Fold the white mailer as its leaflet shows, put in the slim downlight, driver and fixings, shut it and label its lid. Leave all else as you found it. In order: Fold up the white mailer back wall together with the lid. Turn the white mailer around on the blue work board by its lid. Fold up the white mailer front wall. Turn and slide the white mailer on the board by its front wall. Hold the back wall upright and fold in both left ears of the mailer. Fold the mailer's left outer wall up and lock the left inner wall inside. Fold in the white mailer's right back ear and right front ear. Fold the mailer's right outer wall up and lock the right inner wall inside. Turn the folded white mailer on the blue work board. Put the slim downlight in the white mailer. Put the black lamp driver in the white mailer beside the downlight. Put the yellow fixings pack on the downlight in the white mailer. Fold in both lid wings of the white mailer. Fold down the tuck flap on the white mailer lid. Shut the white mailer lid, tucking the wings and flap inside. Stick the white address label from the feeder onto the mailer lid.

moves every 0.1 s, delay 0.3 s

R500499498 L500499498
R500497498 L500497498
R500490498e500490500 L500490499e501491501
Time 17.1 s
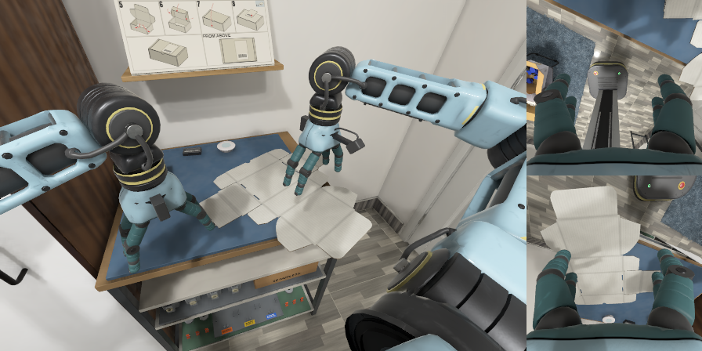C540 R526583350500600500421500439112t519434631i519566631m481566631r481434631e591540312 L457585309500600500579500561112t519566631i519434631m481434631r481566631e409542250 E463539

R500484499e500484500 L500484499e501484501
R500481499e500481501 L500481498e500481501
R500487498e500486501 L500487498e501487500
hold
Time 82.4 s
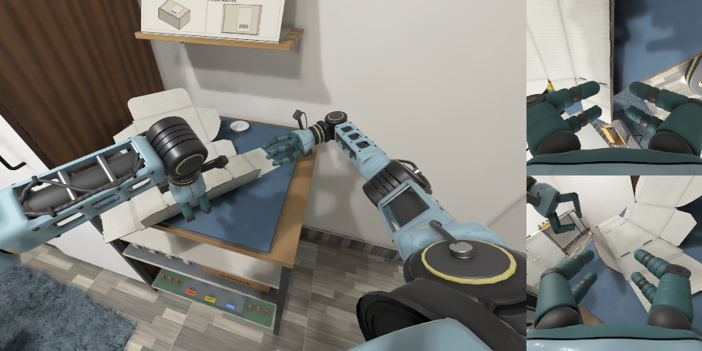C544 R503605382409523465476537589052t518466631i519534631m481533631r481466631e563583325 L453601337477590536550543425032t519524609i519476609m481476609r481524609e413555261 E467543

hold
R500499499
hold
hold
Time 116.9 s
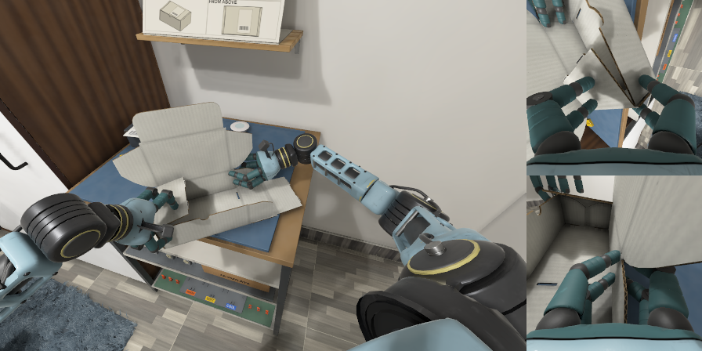C544 R476613366407530478472482594000t519502628i519514629m481508629r481496629e572595317 L441607326515577562481564425055t518540629i519468622m481468624r481532623e390583232 E467543

L503504503500499500500
L503508503494501502500t500497500i500501500
L504512503486503504500
L504515503481505505500e511487526
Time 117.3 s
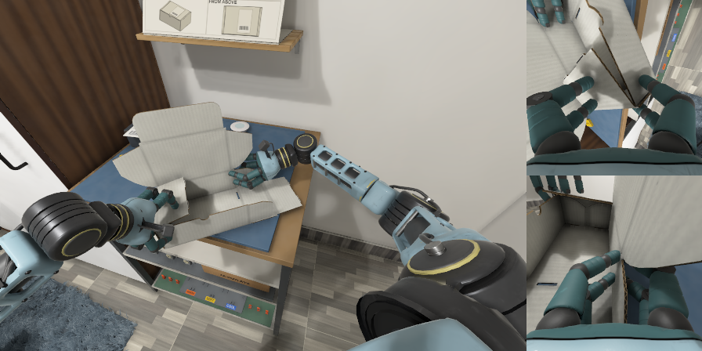C544 R476613366407530478472482594000t519502628i519514629m481508629r481496629e572595317 L441607326515578561481563425056t518540629i519467622m481468624r481533623e390583232 E467543

L503517502479505506500i500501499m500500499r500499500
L502519500478506506500i500501499
L502523499477506507500t500499499
L502528499475506508500t500499498i500504499m500505501r500498498
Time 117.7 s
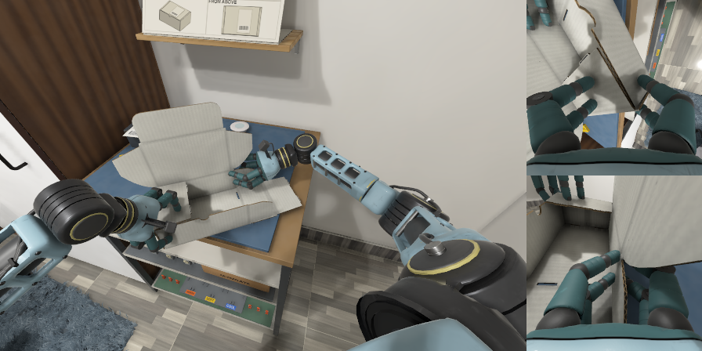C544 R476613366407530478472482594000t519502628i519514629m481508629r481496629e572595317 L442609326514585550476552418054t519538629i519468622m481467624r481532623e392581237 E467543

L503534499473507509500t500498498i500507499m500507502r500497498
R500502503500500500500 L500502503500500500500t500497498i500509499m500509501r500496497
L499502502499500500500t500496498i500510499m500510501r500496497
Lt500496498i500511498m500511500r500496497
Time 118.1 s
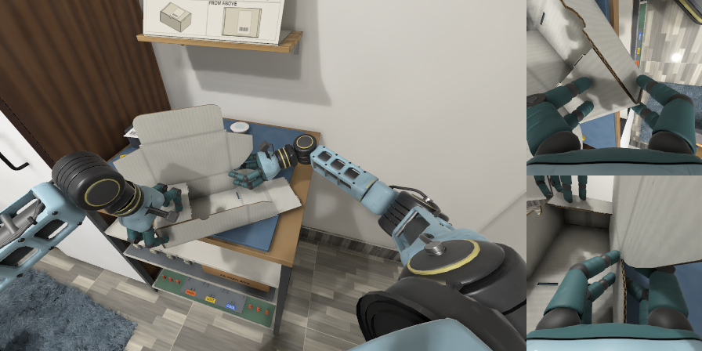C544 R476613367407530478472482594000t519502628i519514629m481509629r481496629e571595318 L441610326510594533468534412056t518536628i519464619m481463619r481531623e396575246 E467543

Lt500496497i500508497m500509498r500496497
Lt500495497i500507497m500510498r500494497
Rr500537467 L499504499499499500500t500495497m500510497r500494497
L500504499503497498500t500495497r500495497
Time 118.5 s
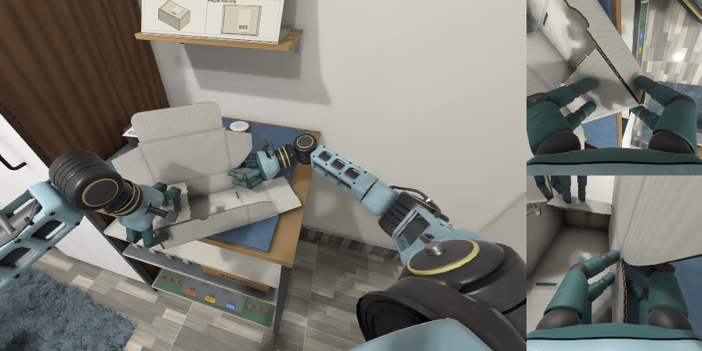C544 R476613366407528478472482594000t519502628i519514629m481508629r481495630e572595316 L441609326511593536468537413048t519534626i519470619m481467619r481528620e395576244 E467543

L500505498506496496500t500496497i500503499m500510496
L500506498509495495500t500498498i500502499m500508497r500497498
L500506497509495495500t500500498i500500499m500505498r500500498
L501505498506496497500t500502498i500499499m500501499r500503499
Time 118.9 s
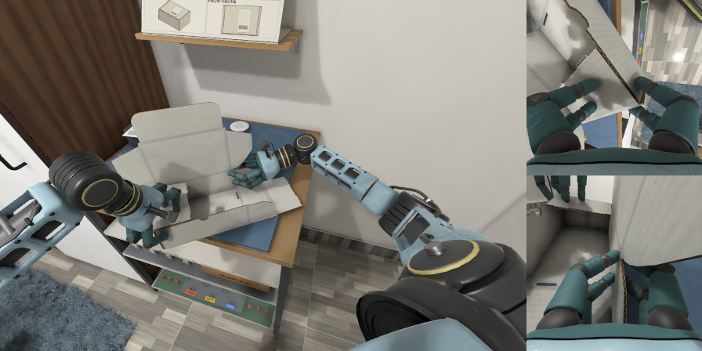C544 R476613366407528478472482594000t519502628i519514629m481508629r481495630e572595316 L441609326511592537469538413043t519532623i519473616m481469618r481526618e395576243 E467543

Lt500503498i500498499m500499499r500505500
L501504499t500504500i500497500m500499500r500506501
Lt500504499i500492503m500492503r500510503
Li500489504m500491504r500509503
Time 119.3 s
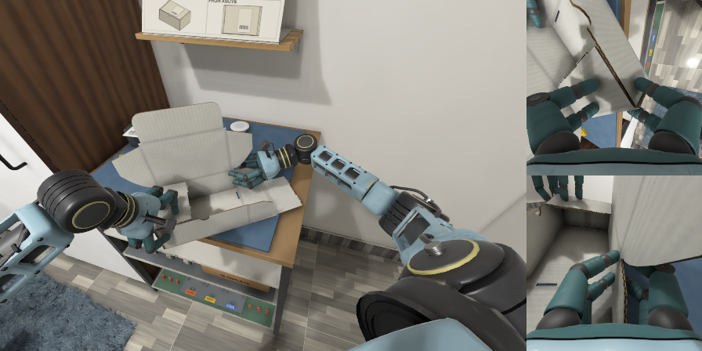C544 R476613366407528478472482594000t519501628i519514629m481508629r481495630e572595316 L442610325514587547475549416042t519532620i519474615m481471616r481525615e392579238 E467543

Li500489504m500491504
L500503500498500501500i500491504m500493503r500503501
L500504500495501502500
L500505501493501502500
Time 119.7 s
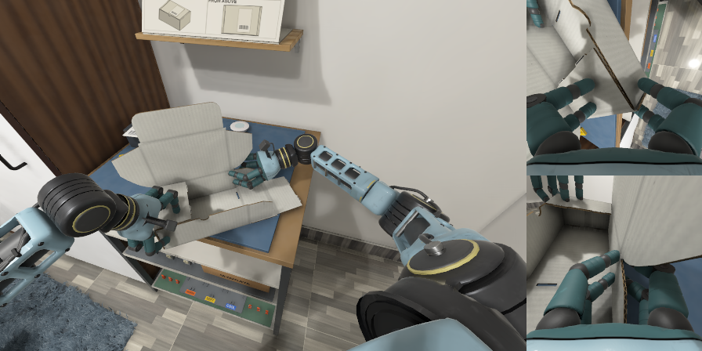C544 R476613366407528478472482594000t519501628i519514629m481508629r481495630e572595316 L442610325514587548476550417053t519536619i519467617m481466617r481534618e392580237 E467543

Li500499500m500498501
R500500500500500500500 L500500500501500500500i500503498
Li500504498m500499501
Rt500518488i500461472m500464469r500537466
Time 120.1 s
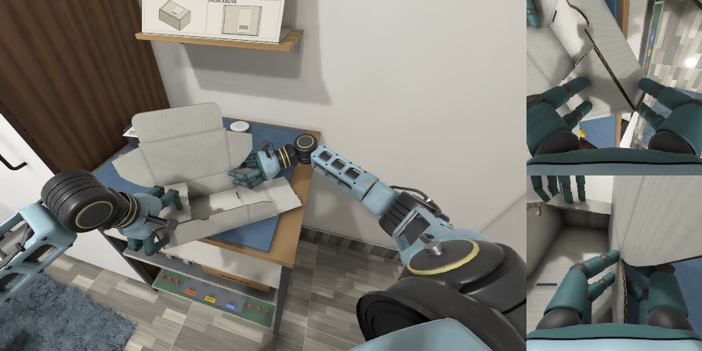C544 R476613366407528478472482594000t519501628i519514629m481508629r481496630e572595316 L442610325513589544474546415062t519537619i519459621m481461620r481537619e393579239 E467543

Li500502499m500501500
hold
hold
R501502500500500499500 Li500502499m500502499
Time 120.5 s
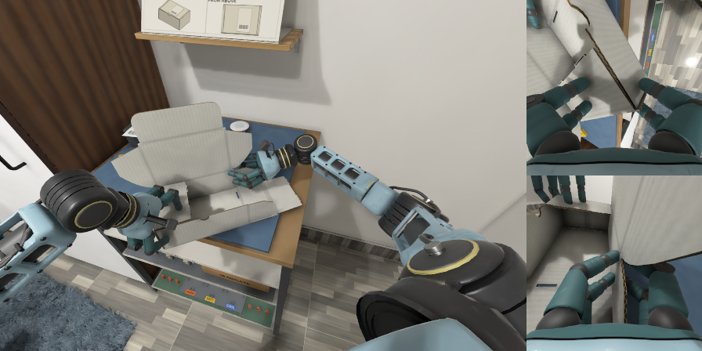C544 R476613366406527478472483595000t519501628i519513629m481508629r481496630e572595315 L442610325513588546474547416058t519537619i519462619m481461620r481537619e393579238 E467543

R500504500499500498500 Li500502500
Lm500503499
hold
R500504500500500499500
Lm500502499
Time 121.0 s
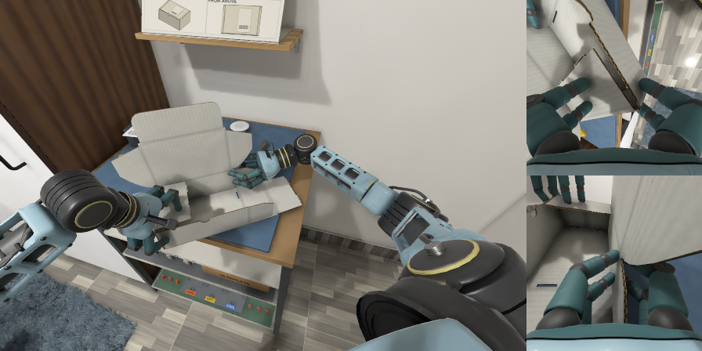C544 R476613366407528478472483595000t519501628i519513629m481508629r481496629e572595316 L442610325513588545474547416058t519537619i519463619m481462619r481537619e393579238 E467543

Lm500503499
L500501500499500500500t500499500
L500502500496501501500
L501504500493502502500i500502500
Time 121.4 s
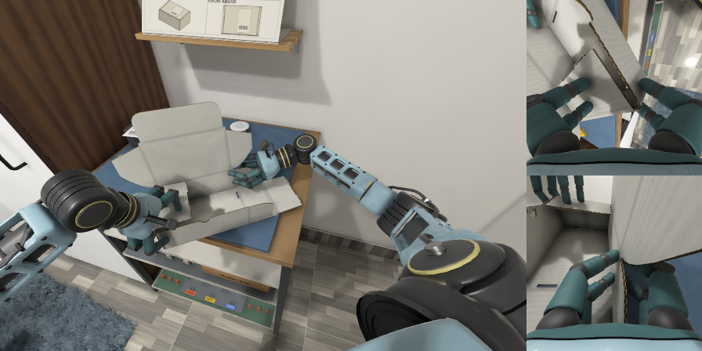C544 R476613366406527477472484595000t519501628i519513629m481508629r481496629e571595316 L442610325513588545475547416058t519537619i519463619m481463619r481537619e393579239 E467543

L501506501490503503500i500501500m500502500
L501507501489503503500i500499500
L501507501488503504500
L501507501488503504500
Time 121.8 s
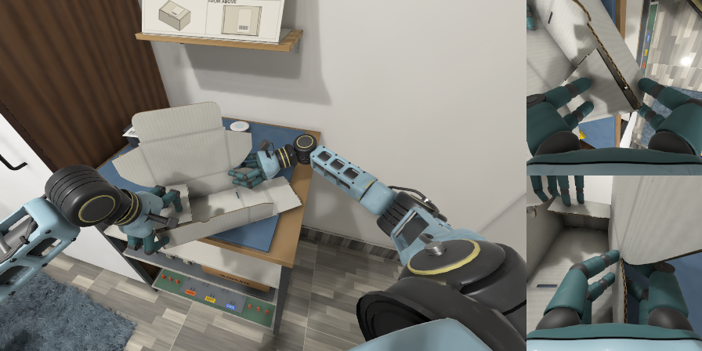C544 R476613367406527477472484595000t519501628i519513629m481508629r481496629e571595316 L442611325513590541473543414056t519536619i519464619m481463619r481537619e394579240 E467543

L501507501488503504500
L501508501488503504500t500500501
Rt499518489i501461473 L500507501488503504500m500501501
L500507501489503504500t500501500
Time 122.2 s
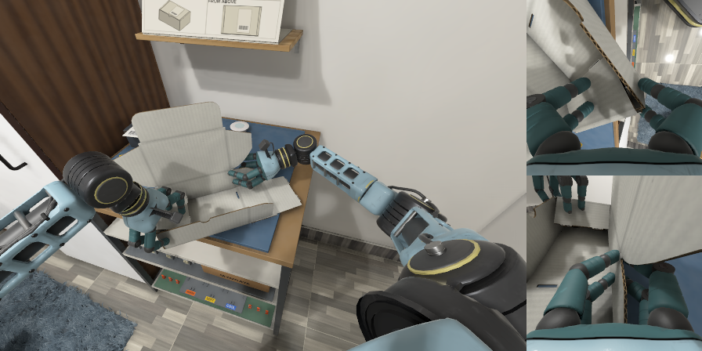C544 R476613367406527478473484595000t519501628i519513629m481508629r481496629e571595316 L442613325510596528468529410057t519536619i519464619m481464618r481537619e397576246 E467543

L499505500492502503500t500500499
hold
hold
hold
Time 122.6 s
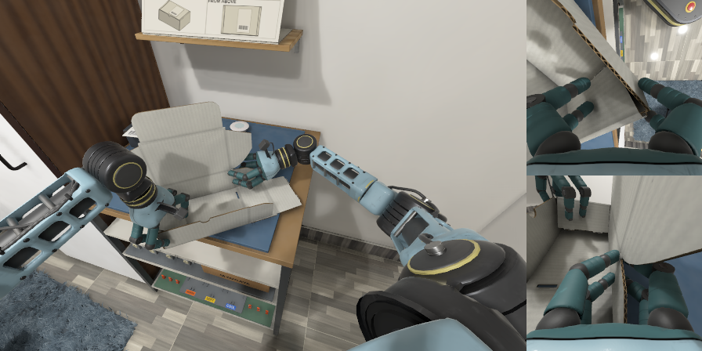C544 R476613367406527477472484595000t519501628i519513629m481508629r481496629e571595316 L442615325506599514463516408057t519537619i519463619m481463619r481537619e402574251 E467543

L499505498496501502500t500489491i500511491m500501500r500489491
L498509497493502503500t500488491r500488491
L498512496490502504500t500497498i500510492r500489492
L498511496490502504500t500506505i500508496r500491496
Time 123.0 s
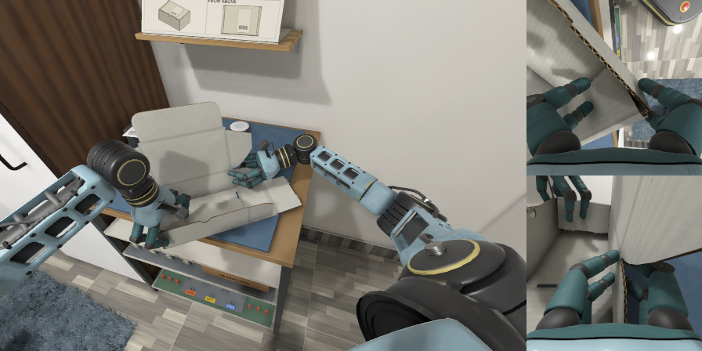C544 R476613367406527477472484595000t519501628i519513629m481508629r481496629e571595316 L442616325505599512462513408056t519536618i519464619m481463619r481536619e403574252 E467543

L498509496493502503500i500509498r500501501
L498507497i500509499
L498504497i500506499r500504502
L498503497i500505500
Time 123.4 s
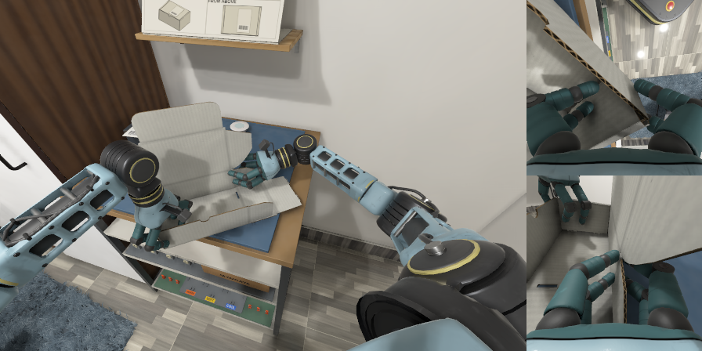C544 R476613366406527477472484595000t519501628i519513629m481508629r481496629e571595316 L442619324501600501459502409040t519532616i519477610m481463619r481524610e406573255 E467543

L498502496t500497499i500502498m500505499r500497498
L498502496t500494498i500504497m500511498r500492496
L498501496499500500500t500492497i500506495m500515496r500489495
L498501496t500494498r500492496
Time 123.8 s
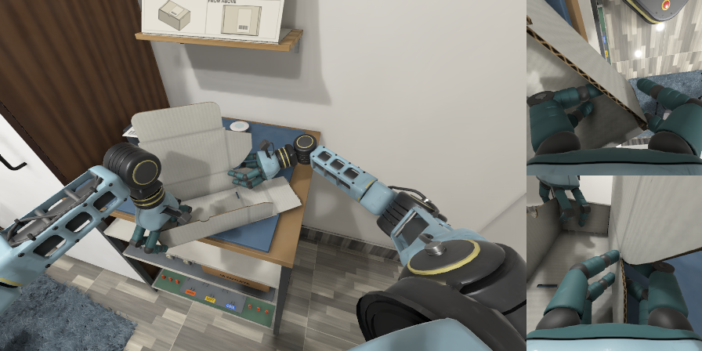C544 R476613366406527477472484595000t519501628i519513629m481508629r481496629e571595316 L441620323500600500458500409034t519535618i519484609m481463619r481527612e407573255 E467543

L497501495t500493496i500505498m500516493r500495497
L496501495t500495495i500504499m500516492
L496501494
L496500494i500501500
